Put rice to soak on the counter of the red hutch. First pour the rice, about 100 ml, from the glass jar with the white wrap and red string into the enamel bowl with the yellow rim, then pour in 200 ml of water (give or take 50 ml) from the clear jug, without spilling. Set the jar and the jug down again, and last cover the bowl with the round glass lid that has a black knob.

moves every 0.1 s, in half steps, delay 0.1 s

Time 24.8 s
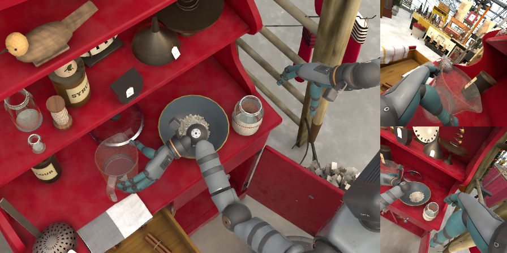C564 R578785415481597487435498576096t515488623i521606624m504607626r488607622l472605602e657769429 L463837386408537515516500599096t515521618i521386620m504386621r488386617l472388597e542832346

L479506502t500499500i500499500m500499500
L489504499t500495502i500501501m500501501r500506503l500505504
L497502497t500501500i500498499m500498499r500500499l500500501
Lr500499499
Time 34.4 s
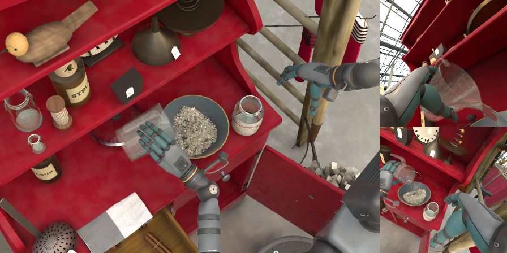C564 R578785415481597487435498576096t515488623i521606624m504607626r488607622l472605602e657769429 L483821402429519567527596500096t515514622i521390622m504392625r488396622l472399604e529841303

hold
hold
L502498496501500498500
L502498496502500496500
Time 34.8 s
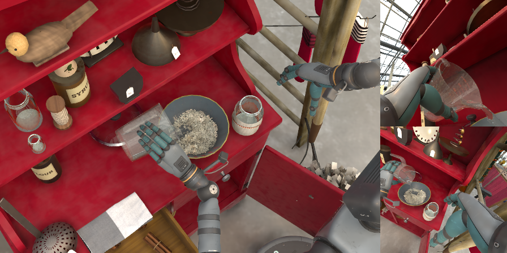C564 R578785415481597487435498576096t515488623i521606624m504607626r488607622l472605602e657769429 L483821402429520567527596501096t516514622i521390622m504392625r487396622l472399604e529841303

L500498496503500495500
L497500497507500490500e497496505
L495502496509500485500
L494502495509500480500
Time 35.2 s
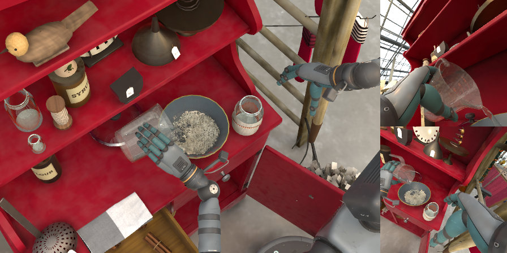C564 R578784415481597487435498576096t515488623i521606624m504607626r488607622l472605602e657769429 L483822402430522568533594504096t516514622i521390622m504392625r487396622l472399604e529841303

L493500492514500475500
L490502493514500474500
L488502492515498472500
L485502491516498470500
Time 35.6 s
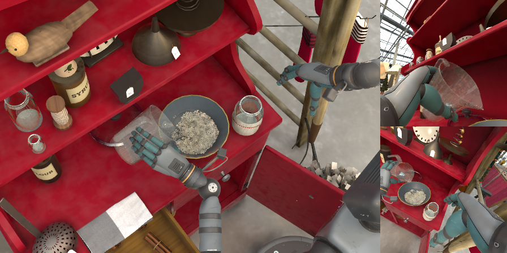C564 R578785415481597487435498576096t515488623i521606624m504607626r488607622l472605602e657769429 L480823401435528571551585513096t516514622i521390622m504392625r487396622l472399604e529841303

L482500492518498471500
L480500491517496473500
L478500490517496473500e498496510
L476498489517496473500
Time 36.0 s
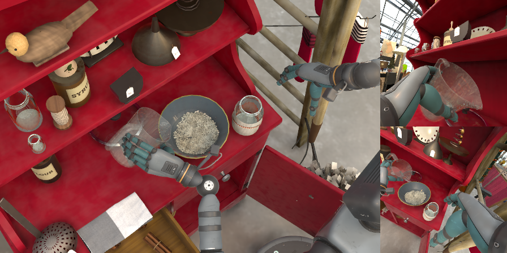C564 R578785415481597487435498576096t515488623i521606624m504607626r488607622l472605602e657769429 L476824399440532573568569525096t516514622i521390622m504392625r487396622l472399604e530843305

L478496490516496474500
L482498492515498478500
L484498492511498481500t496465503i500523505m501519502
L488498492509498485500
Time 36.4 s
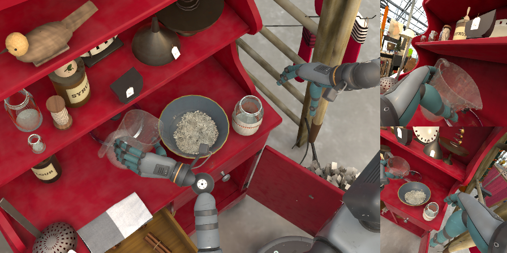C564 R578785415481597487435498576096t515488623i521606624m504607626r488607622l472605602e657769429 L471824398445534576579551534096t516514622i521390622m504392625r487396622l472399604e530842307

L495498496506498492500
hold
hold
L502496496500500500500
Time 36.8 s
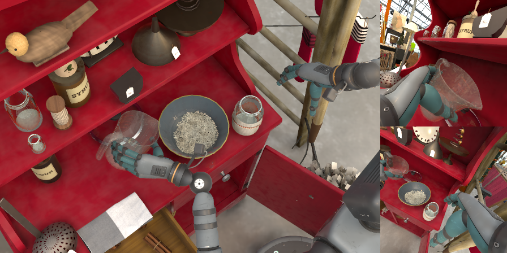C564 R578785415481597487435498576096t515488623i521606624m504607626r488607622l472605602e657769429 L470824397446535577581545536096t515514622i521390622m504392625r487396622l472399604e530842307

hold
hold
hold
hold
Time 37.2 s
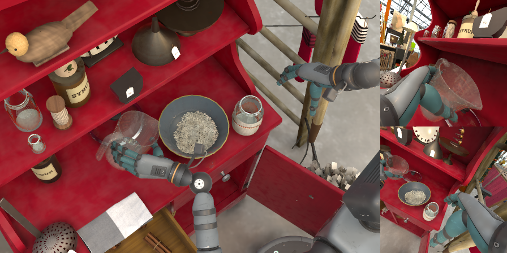C564 R578785415481597487435498576096t515488623i521606624m504607626r488607622l472605602e657769429 L470824397446535577582545536096t515514622i521390622m504392625r487396622l472399604e530842307

hold
hold
hold
hold
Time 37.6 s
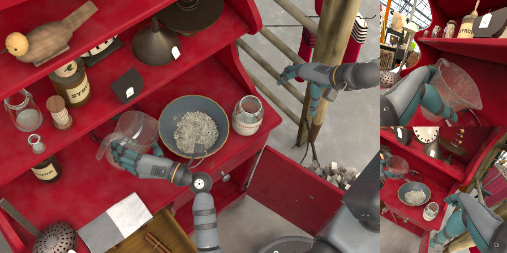C564 R578785415481597487435498576096t515488623i521606624m504607626r488607622l472605602e657769429 L470824397446535577582545536096t515514622i521390622m504392625r487396622l472399604e530842307

hold
hold
hold
hold
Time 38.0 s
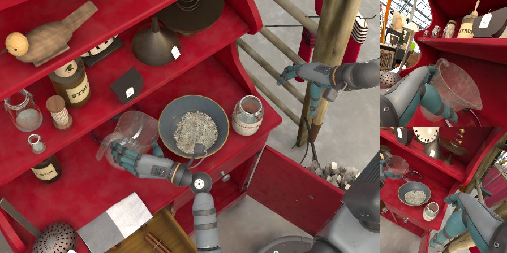C564 R578785415481597487435498576096t515488623i521606624m504607626r488607622l472605602e657769429 L470824397446535577582545536096t515514622i521390622m504392625r487396622l472399604e530842307

Lt498465503i500524505r501509502
hold
hold
hold
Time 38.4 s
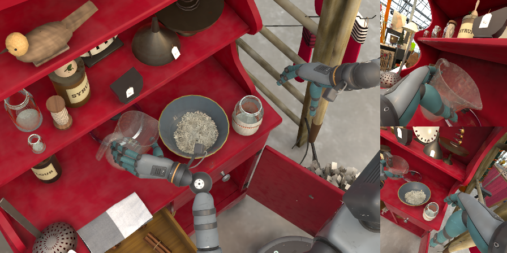C564 R578785415481597487435498576096t515488623i521606624m504607626r488607622l472605602e657769429 L470824397446535577582545536096t515514622i521391622m504392625r488396622l472399604e530842307

hold
hold
hold
hold
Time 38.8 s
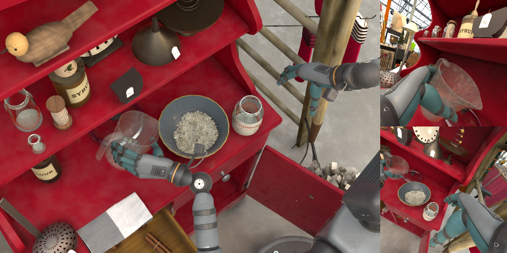C564 R578785415481597487435498576096t515488623i521606624m504607626r488607622l472605602e657769429 L470824397446535577582545536096t515514622i521391622m504392625r488396622l472399604e530842307

hold
hold
hold
hold
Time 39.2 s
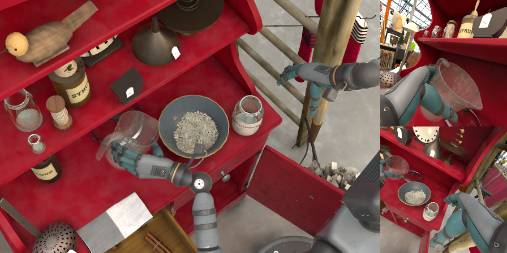C564 R578785415481597487435498576096t515488623i521606624m504607626r488607622l472605602e657769429 L470824397446535577582545536096t515514622i521391622m504392625r488396622l472399604e530842307

hold
hold
hold
hold
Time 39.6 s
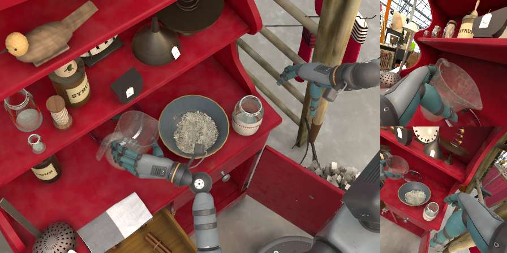C564 R578785415481597487435498576096t515488623i521606624m504607626r488607622l472605602e657769429 L470824397446535577582545536096t515514622i521391622m504392625r488396622l472399604e530842307

Lt499465503i499524505
hold
hold
hold
